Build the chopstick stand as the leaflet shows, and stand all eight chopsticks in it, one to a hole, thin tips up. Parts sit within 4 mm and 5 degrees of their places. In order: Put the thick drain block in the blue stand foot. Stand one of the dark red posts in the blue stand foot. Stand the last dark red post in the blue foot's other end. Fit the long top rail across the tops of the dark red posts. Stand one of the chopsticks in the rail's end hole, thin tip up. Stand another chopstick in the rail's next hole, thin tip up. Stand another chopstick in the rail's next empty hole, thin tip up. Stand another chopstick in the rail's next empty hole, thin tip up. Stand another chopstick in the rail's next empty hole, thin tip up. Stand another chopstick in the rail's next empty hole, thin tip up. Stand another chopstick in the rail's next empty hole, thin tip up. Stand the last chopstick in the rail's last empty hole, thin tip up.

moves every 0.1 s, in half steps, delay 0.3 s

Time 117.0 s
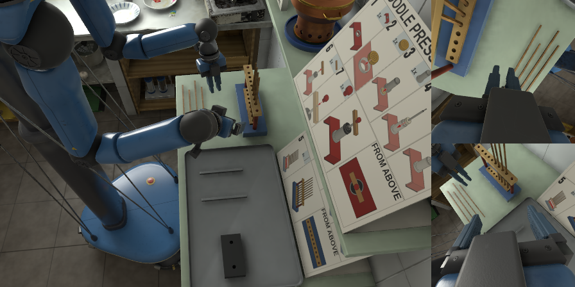C557 R506691392532570563590499456094e413679360 L495723453509598485406503465017e411679464

L474522513533516510500
L474522513533516510500
L476520511529514508500
L478518511527512508500
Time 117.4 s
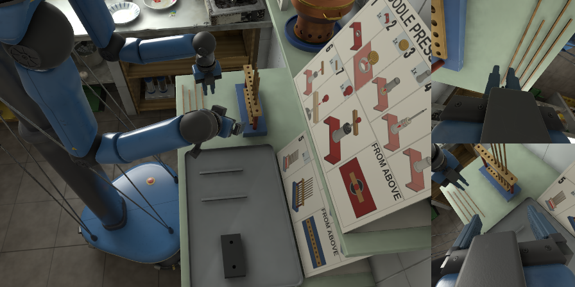C557 R506691392532570563590499456094e413679360 L489729456502600508403503477017e410679462

L483514508521510507500
L489508505514508504500
L496504503
hold
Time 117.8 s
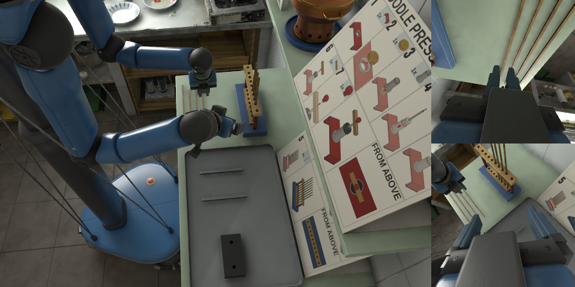C557 R506691392532570563590499456094e413679360 L484733458497595530401501488017e408679461

hold
hold
L500506486
L502516472
L504526456
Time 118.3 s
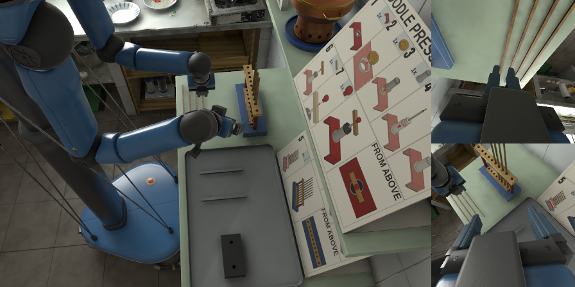C557 R506691392532570563590499456094e413679360 L483734459497594534400500491017e408680461

L505532444
L505534446
L503534458
L501528476
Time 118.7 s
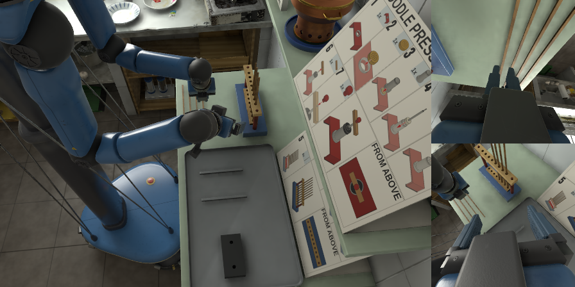C557 R506691392532570563590499456094e413679360 L483737453497594534400500491017e410679460

L499522492
L500512498
hold
hold
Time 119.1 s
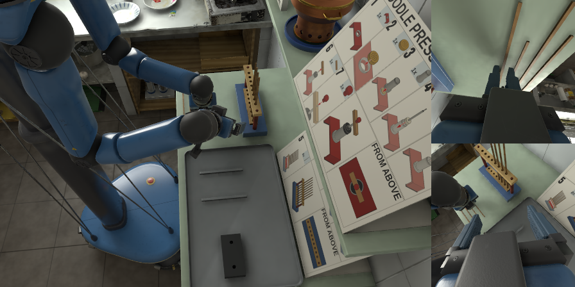C557 R506691392532570563590499455094e413679360 L484744444497594534400500491017e414678457

L500500502500500500483
hold
hold
hold
hold
